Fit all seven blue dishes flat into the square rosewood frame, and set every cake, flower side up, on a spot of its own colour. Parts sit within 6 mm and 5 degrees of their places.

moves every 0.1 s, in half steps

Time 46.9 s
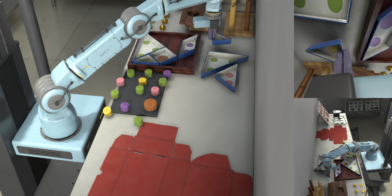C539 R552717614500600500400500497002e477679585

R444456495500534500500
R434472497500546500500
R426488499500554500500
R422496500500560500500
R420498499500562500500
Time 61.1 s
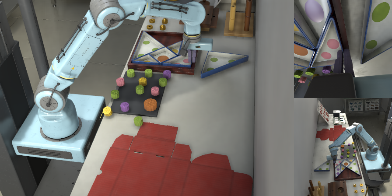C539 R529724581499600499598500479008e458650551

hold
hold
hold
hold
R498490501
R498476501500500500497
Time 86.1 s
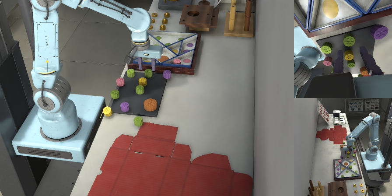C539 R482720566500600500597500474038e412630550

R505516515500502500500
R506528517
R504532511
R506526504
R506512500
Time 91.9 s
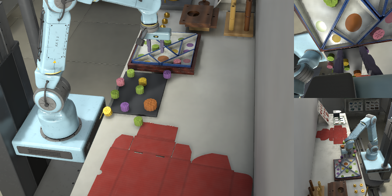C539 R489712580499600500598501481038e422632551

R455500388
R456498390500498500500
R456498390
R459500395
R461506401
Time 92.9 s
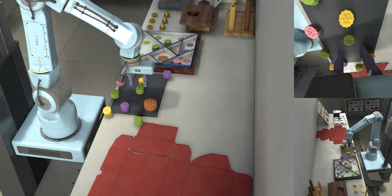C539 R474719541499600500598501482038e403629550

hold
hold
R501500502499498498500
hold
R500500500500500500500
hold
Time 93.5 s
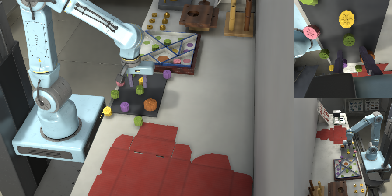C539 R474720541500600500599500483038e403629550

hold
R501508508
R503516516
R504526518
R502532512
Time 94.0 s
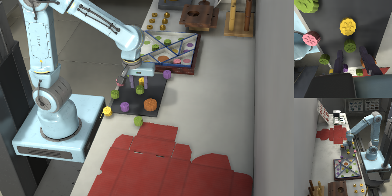C539 R474724544500600500599500483038e405630549

R504526505
R508514499
R506504500500498500500
hold
R500500500
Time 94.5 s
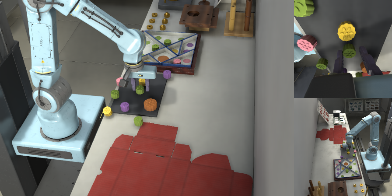C539 R475727544500600500599500484038e409630548

R499500498500500500490
hold
R500500500
hold
hold
hold
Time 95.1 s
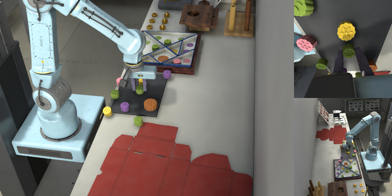C539 R475727544500600500599500484028e409630548

R500488500
R501472502
R502450506
R504434518500502500500
R509444547
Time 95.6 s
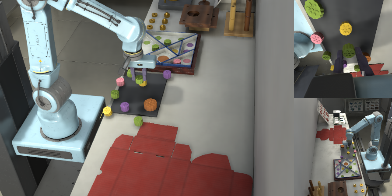C539 R476715547500600500598500483028e403629550

R519466576500504500500
R523486596500506500500
R524498606500506500500
R524502612500506500500
R524500610501506502500
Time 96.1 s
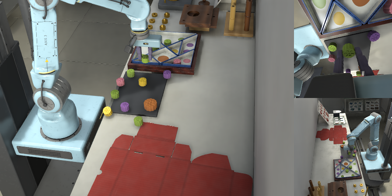C539 R482712575500600499597500478028e409630551

R524500610501506502500
R526500611502506499500
R524500610502506499500
R524500612500506500500
R526502611500506500500
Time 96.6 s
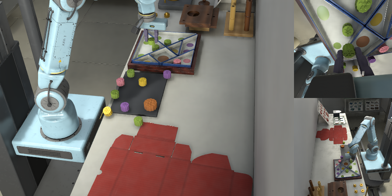C539 R488712606499600499596500472028e428634555

R524502612502506499500
R522502606502506499500
R521502596500506500500
R517514577
R512528551500502500500
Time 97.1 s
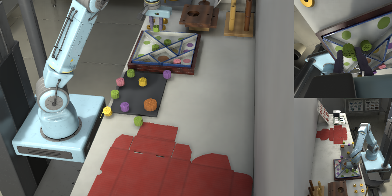C539 R493714631499600499595500468028e444643568

R506526525
R502520508
R500510500
R500506500
hold
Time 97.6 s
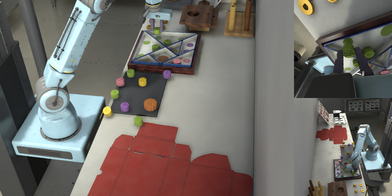C539 R494718633499600499594500467028e447645571

hold
hold
R502512499e509502495
R502524499501500497500e511506496
R502530499
R498526501500500500500
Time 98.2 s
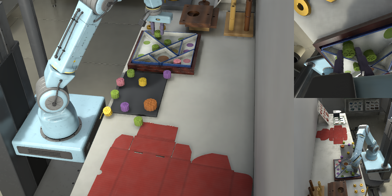C539 R494722633501600500594500467028e449646570

R500518500
R500508500500500500505
hold
hold
hold
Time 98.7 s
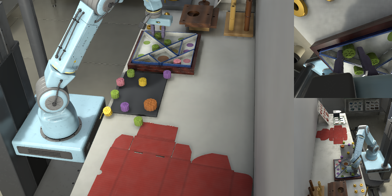C539 R494725633500600500594500467033e450647571

hold
hold
R498488501
R496472501500500500505
R494452494500502500500
R492442482500506500500
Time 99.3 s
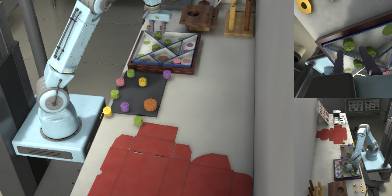C539 R493717632500600500594500466038e447645570

R479456454500514500500
R464480428500522500500
R455492407500528500500
R452496398500532500500
R449498395498532501500
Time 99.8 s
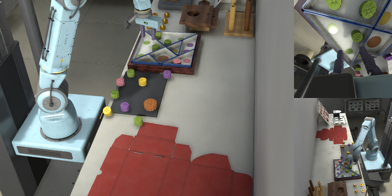C539 R483713609501600500583500444038e429635559

R447500395499532503500
R449500395501532502500
R451500396500532500500
R451500400498532501500
R455502407498528501500
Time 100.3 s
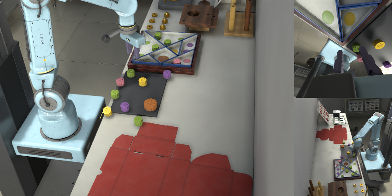C539 R469713581500600500562500421038e402629554

R466516427498522501500
R478530452498514501500
R490530476501506502500
R495520491500502500500
R500512500
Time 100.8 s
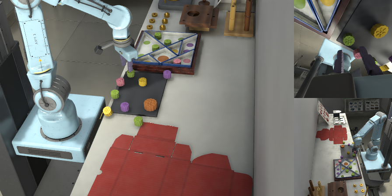C539 R464719572500600500554500416038e395629553

R500506500
hold
R500500500
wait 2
R508508504
R513518508501498502500
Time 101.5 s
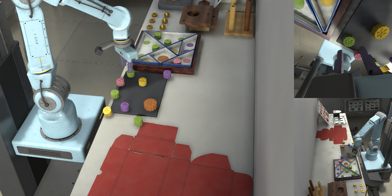C539 R465720572500600500554500416038e397629553

R513528508
R510532505
R506524500
R504512494
R503504495
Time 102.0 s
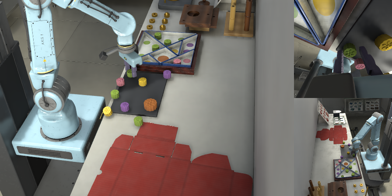C539 R468727573499600500555501417038e404630552

R501502497
R500500500498500501500
R500500500498500501490
hold
hold
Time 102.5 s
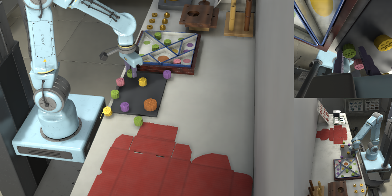C539 R468727573499600499555500417031e405630552

hold
hold
hold
R500486500
R501470502
R502450508
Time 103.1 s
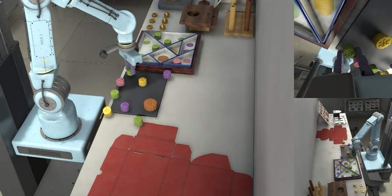C539 R468725573499600499555500417028e403629553

R507438521500502500500
R515448552500508500500
R525474582500512500500
R531492601500514500500
R532498610502514499500
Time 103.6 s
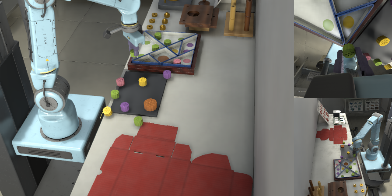C539 R472713587499600499549500413028e408630554

R532500611502514499500
R532500611500516500500
R530502606500514500500
R529504602502514499500
R523512583502512499500
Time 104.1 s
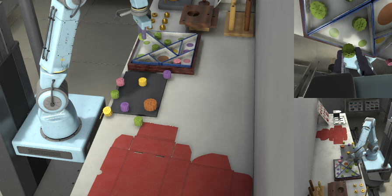C539 R480713617499600499537499407028e430636562

R517520558502508499500
R510520530
R503518510
R500510500
R500506500
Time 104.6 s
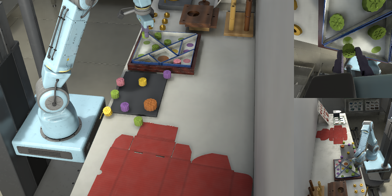C539 R483718628500600500532500405028e437639567

hold
hold
hold
R504512499498502501500
R504524501
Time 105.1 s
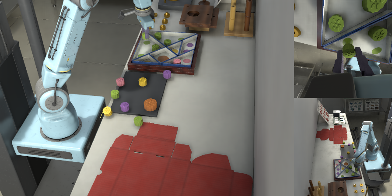C539 R484720627499600499531500405028e438640567

R504530501
R500528500
R500520500
R498508501500500500505
R500500500
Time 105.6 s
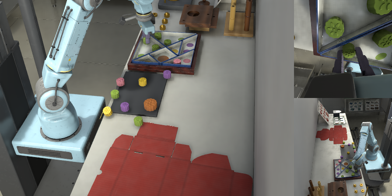C539 R484725628499600499531500405032e440641568

hold
hold
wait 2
R499488503
R499472503
R497452497
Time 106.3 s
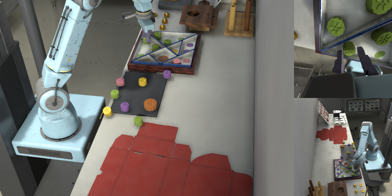C539 R484722628500600499531500405033e439640568

R495442485500502500505
R484454459500508500500
R475476430500514500500
R468490409500516500500
R463496401500518500500
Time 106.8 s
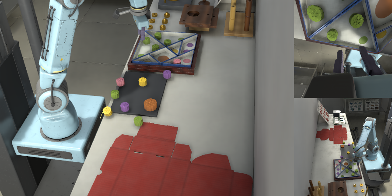C539 R479712614500600500522500403038e425634560

R461500393501520502500
R461500393501520502500
R461500393500520500500
R461500393498520501500
R463500394498518501500
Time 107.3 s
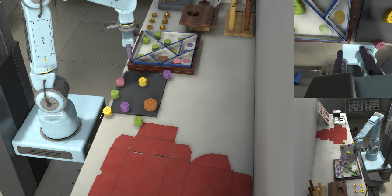C539 R468712584499600500503500400038e401629553

R462500390498520501500
R461498393498520501500
R463500392500520500500
R464500396500518500500
R467504406498516501500
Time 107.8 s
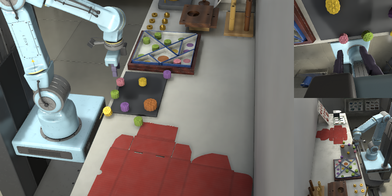C539 R458712555500600501485501401038e383630553

R475520430498514501500
R483534453498510501500
R493530477
R498520492
R501512497
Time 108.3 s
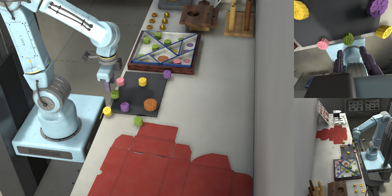C539 R454719544500600501478500403038e383630554

R502506499
R500502500
hold
R500500500
hold
hold
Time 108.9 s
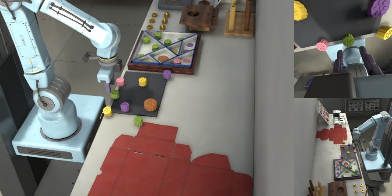C539 R454719544500600500478500403038e383630553

R508508499
R515518499
R514528498
R510532497
R504524494
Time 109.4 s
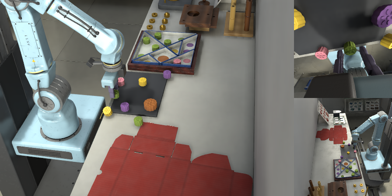C539 R457726543499600500478500402038e390630552

R500512494
R498504494
R499502498
hold
R500500500500500500490
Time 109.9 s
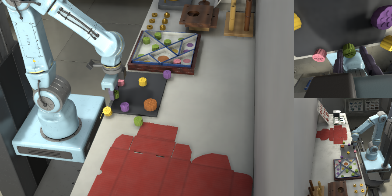C539 R457727542500600500478500403038e391629552

hold
hold
hold
hold
hold
R500488500
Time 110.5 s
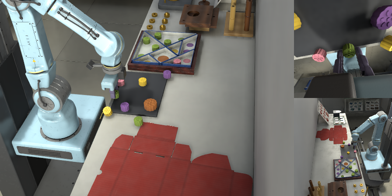C539 R457726542500600500478500403028e391629552

R501472502
R502450508
R508438516
R518448542500502500500
R529470570501504502500
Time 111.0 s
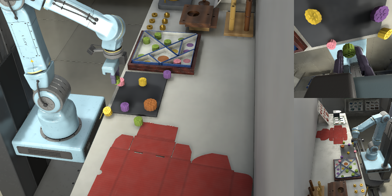C539 R459714547500600500477500403028e385630553

R536488591501504502500
R541498600500504500500
R543500604502506499500
R543500606502506499500
R541502605500506500500
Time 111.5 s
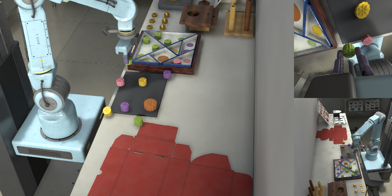C539 R470712577499600500472500404028e398629553

R541502605500506500500
R541500600502506499500
R538502591
R527514571502504499500
R518524549
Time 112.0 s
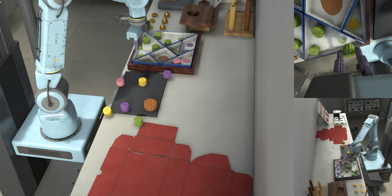C539 R479714601500600500467500405028e418632556

R511524526
R505518509
R502510499
R502506499
hold
